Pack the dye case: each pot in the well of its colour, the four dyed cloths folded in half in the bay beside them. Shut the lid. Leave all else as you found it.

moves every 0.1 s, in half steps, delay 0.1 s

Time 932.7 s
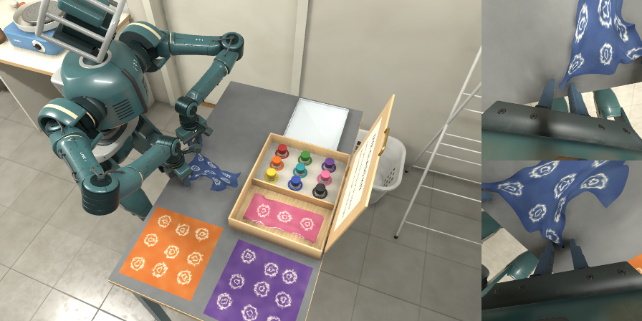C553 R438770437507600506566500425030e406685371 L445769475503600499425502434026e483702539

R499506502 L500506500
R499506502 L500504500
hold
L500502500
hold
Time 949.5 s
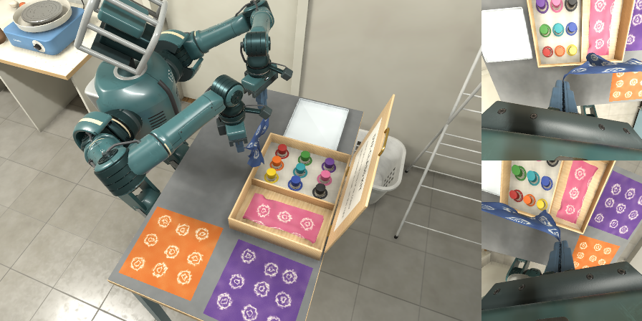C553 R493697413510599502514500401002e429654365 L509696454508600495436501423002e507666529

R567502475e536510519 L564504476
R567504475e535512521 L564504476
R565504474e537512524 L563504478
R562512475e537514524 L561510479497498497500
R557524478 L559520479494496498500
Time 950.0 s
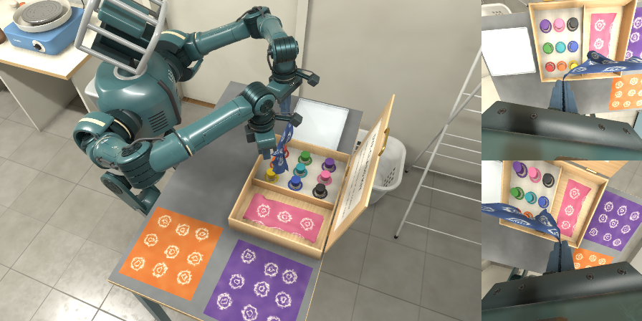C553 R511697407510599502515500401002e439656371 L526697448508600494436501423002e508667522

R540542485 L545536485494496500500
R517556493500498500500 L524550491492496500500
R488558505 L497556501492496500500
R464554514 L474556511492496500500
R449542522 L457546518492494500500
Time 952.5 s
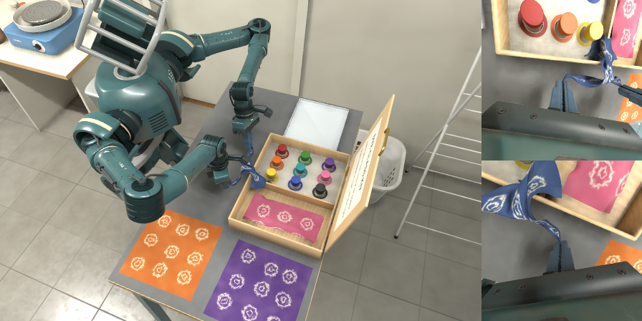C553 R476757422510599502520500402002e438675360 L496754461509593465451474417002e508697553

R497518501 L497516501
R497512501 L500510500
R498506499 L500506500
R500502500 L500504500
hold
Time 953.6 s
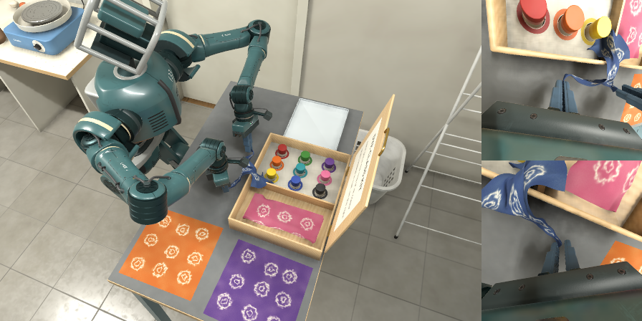C553 R476760423510599502520500402016e439677360 L496758461509593464452473417002e507699554

R498500499
R496500499
R492496498
R484488497
R482476497500500500503
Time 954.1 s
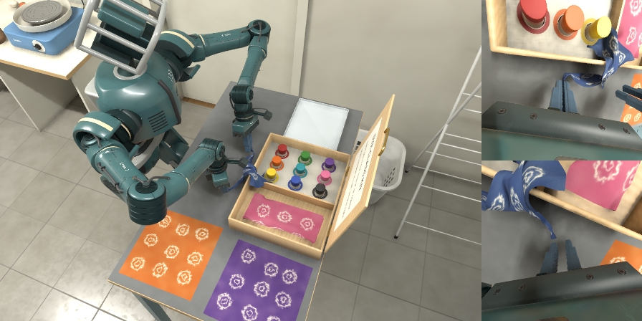C553 R475760422510599502520500402016e438677359 L496758461509593464452473417002e507699554

R486462498
R492458498502500501500
R499466497503504497500
R504466495506510494500
R507452492511518493500
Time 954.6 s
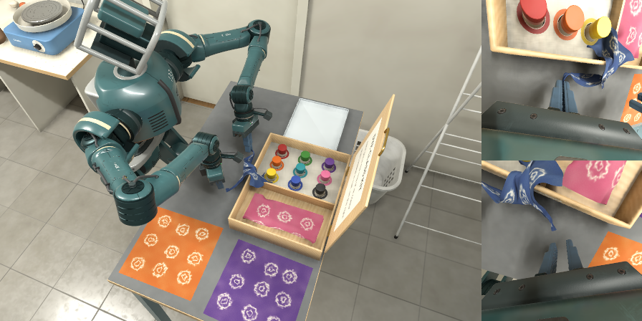C553 R472751422511599503519501402019e433673357 L496758461509593464452473417002e507699554

R507438490516522490500e446480479
R512432489516524488500
R517430486517524486500
R521430486517526486500
R523430486517526486500
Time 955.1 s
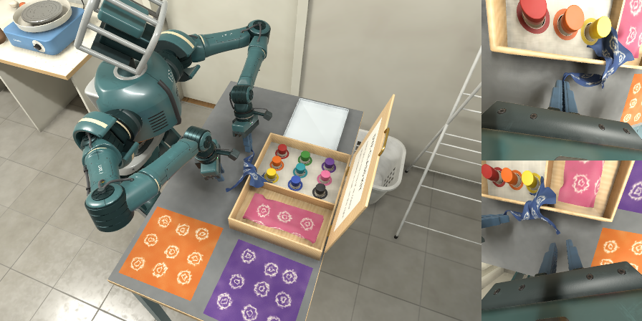C553 R475735419523597513500513401019e420669351 L496758461509593464452473417002e507700554

R527432487516524488500
R531432487516524488500e470490495
R534434485517526486500e473488498
R536436484517526486500e478492497
R541436483517526486500e485492500
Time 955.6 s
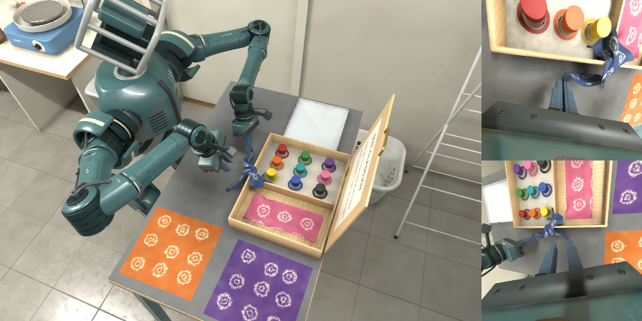C553 R482716415538590521479530407019e410667349 L496758461509593464452473417002e507700554

R543438484514524488500
R547440485514524488500
R548442486517526486500
R549444484517526486500
R552444482517524486500
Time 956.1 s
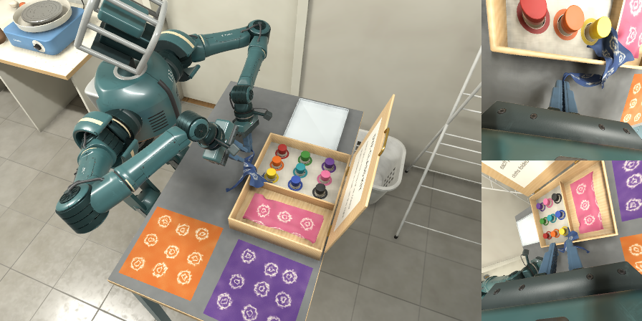C553 R494699411553581523463547420019e409665349 L496758461509593464452473417002e507700554

R553442483517524484500
R555446484515526486500e511482512
R557450484515526486500e514478515
R561452485517526486500
R561456485517526486500
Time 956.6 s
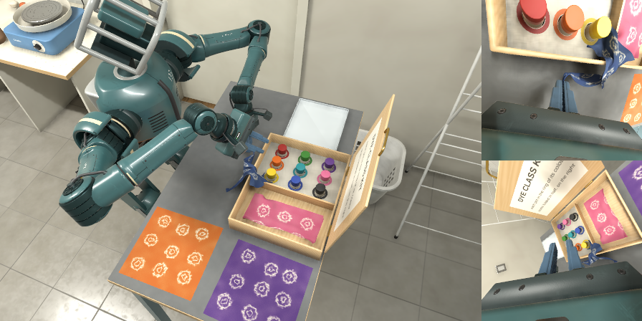C553 R509684407568570521453564439019e412661352 L496758461509593464452473417002e507700554

R563460486515524486500
R567462485515524486500
R569468486517526486500
R571474488517526486500e536484526
R573478489517526486500
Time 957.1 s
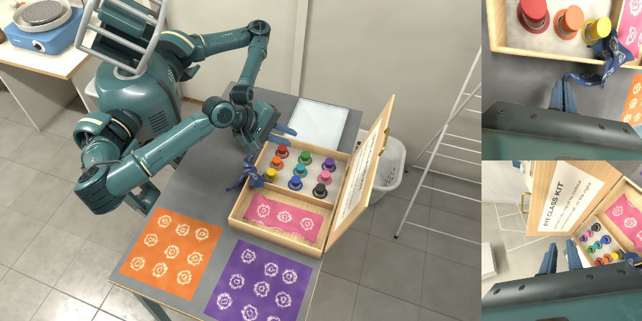C553 R527673403580558514450578462019e420658357 L496758461509593464452473417002e507700554

R574480492515526486500
R576488492515526486500
R574492492517524484500
R573494493517524484500
R573496493515526486500
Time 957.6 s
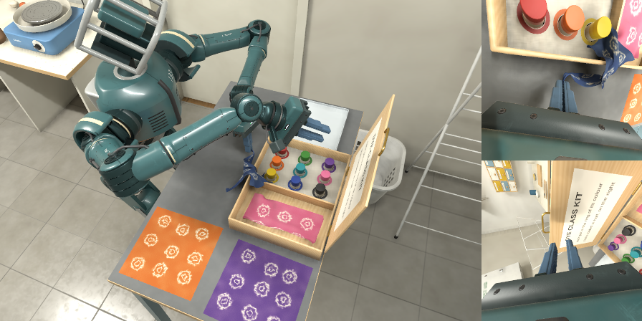C553 R547669401588547502454588487019e432656366 L496758461509593464452473417002e507700554

R571498495514526488500 L500500500498500499500
R564500495514522488500e545504545
R554500494512518489500
R543500497509516492500
R530500497506512494500
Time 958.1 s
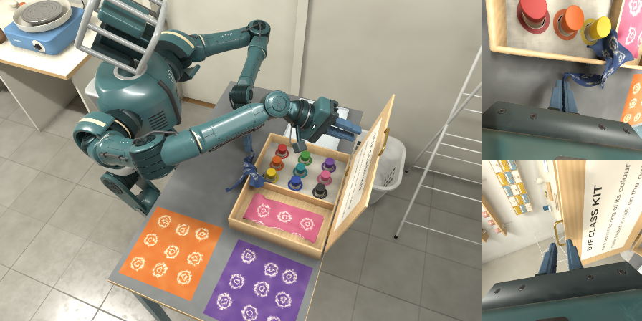C553 R565668400592538489463593508019e445657377 L496758461509593464452472417002e507700554

R520500498504506495500
R509500497503504497500
hold
hold
hold
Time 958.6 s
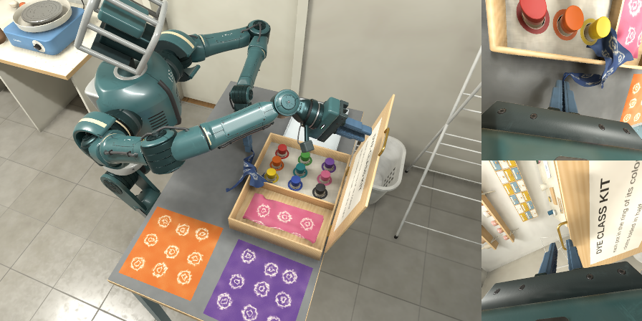C553 R570668399592535484467593515019e449659381 L496758461509593464451472417002e507700554

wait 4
R503500499
R507502498
R515504498
R522506496
R527508494
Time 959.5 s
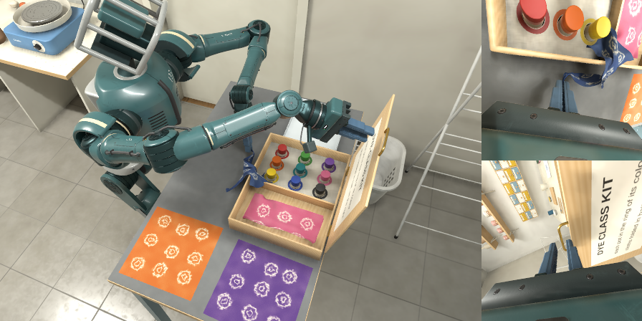C553 R572668399592535484467593514019e450659383 L496758461509593464451472417002e507700554

R531508493
R531508493
R531512495
R526510496
R522508496
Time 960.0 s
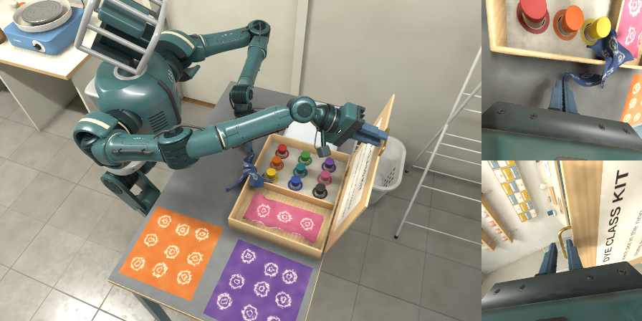C553 R580671397592535484467593514019e457665389 L496758461509593464451472417002e507700554

R518506497
R513506498
R509504497
hold
R503500499
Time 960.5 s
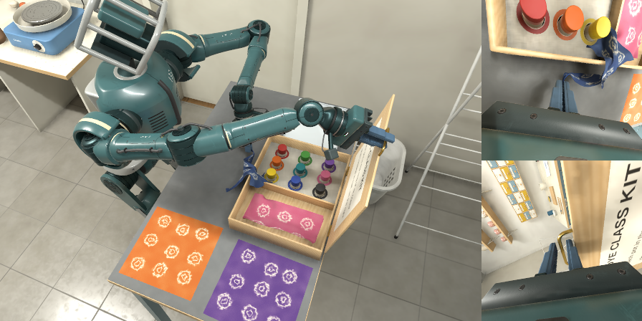C553 R584672397592535484467593514019e460668394 L496758461509593464451472417002e507700554

hold
R500500500500500500497
hold
R500498500500500500497
hold
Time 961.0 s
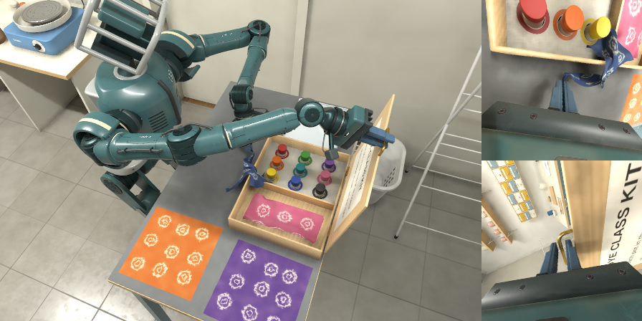C553 R584672397592535484467593514013e461669394 L496758461509593464451472417002e507700554

R500500500500500500497
hold
R500500500500500500497
hold
hold
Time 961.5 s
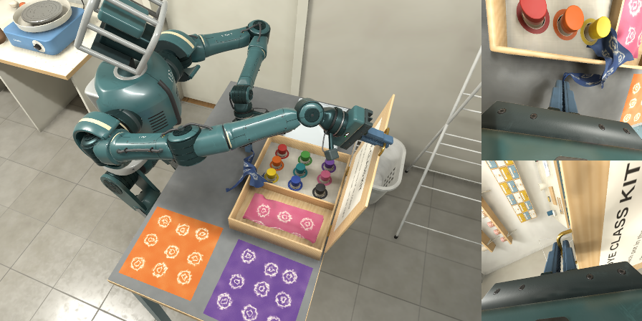C553 R584673397592535485467593515006e461669394 L496758461509593464451472417002e507700554

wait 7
R498496499
R495496503
R488494505
R483494507499500502500
R476494509
R471492512499500502500
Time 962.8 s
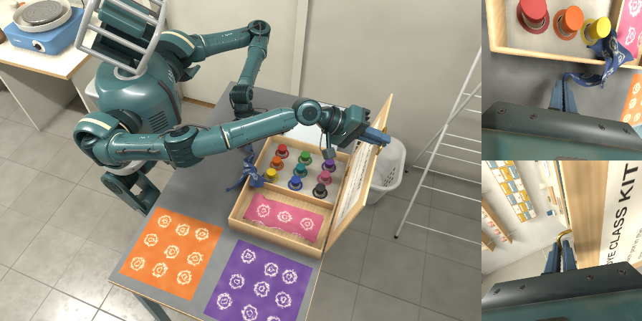C553 R582672398592536485466593515006e459667392 L496758461509593464451472417002e507700554

R464492516
R457492518501500503500
R452494521501500504500
R447494521501500504500
R440498525501498504500
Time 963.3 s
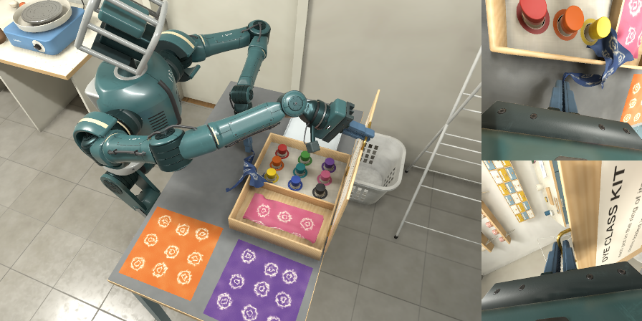C553 R572671402591538485464592516006e452661384 L496758461509593464451472417002e507700554

R435500528501500504500
R430504529501500504496e462470475
R430508529501500504500e461474477
R430514529503500505500e465480479
R430518529500500506508e468484482
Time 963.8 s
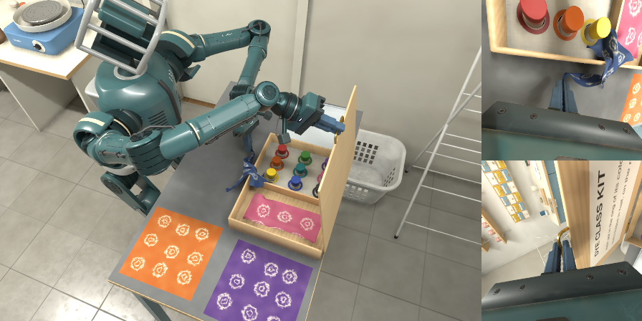C553 R555673409590542486460590518006e442654377 L496758461509593464452472417002e507700554

R430522529500498506500e470486482
R430526529502498507500e473488485
R433530527502500507500
R435534526502500507500
R437538527502500507500
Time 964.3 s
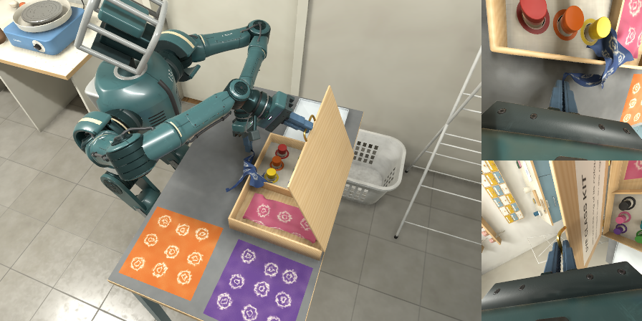C553 R537680417587547487456588519006e434650372 L496758461509593464451472417002e507700554

R440542525502500507500
R442548526502500507500
R444550525502500507500e494498498
R447554523502500507500e499498502
R451556523502500507500e504504501
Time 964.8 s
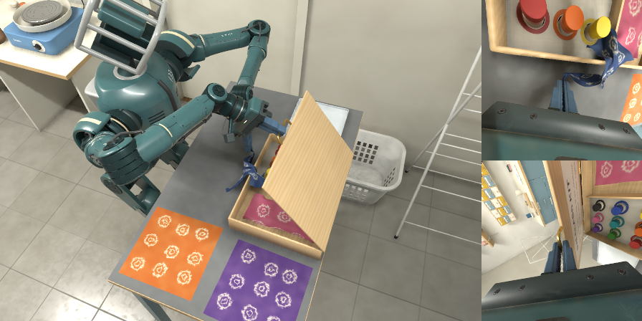C553 R520691423585551488452585521006e431650369 L496758461509593464451472417002e507700554

R456554520e510508501
R463552518503500505500e512508502
R468546515503500505500
R475542513501498504500
R482532509501500504500
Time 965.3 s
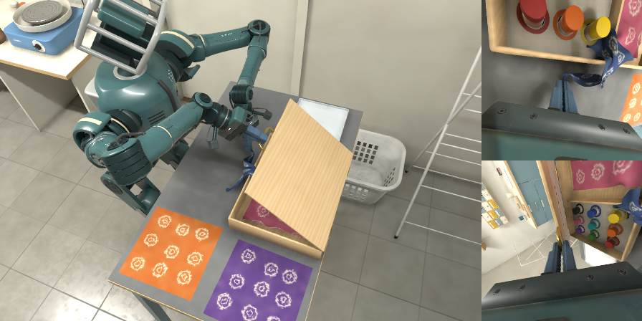C553 R508705428583555489448582523006e433652370 L496758461509593464451472417002e507700554

R487526507
R492518506
R495512503
R499506502
hold
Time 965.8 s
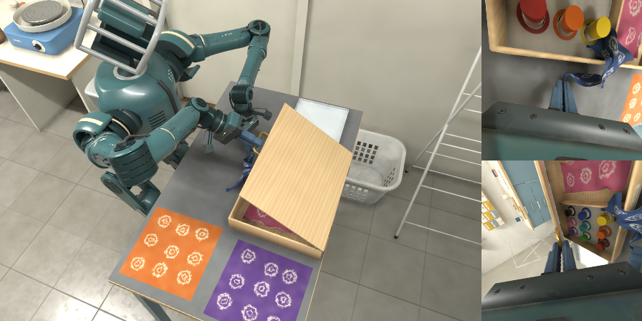C553 R505711430582557489447581523006e436653370 L496758461509593464451472417002e507700554

hold
R501504503501498503500
R501510503
R498516506
R494526506499498502500
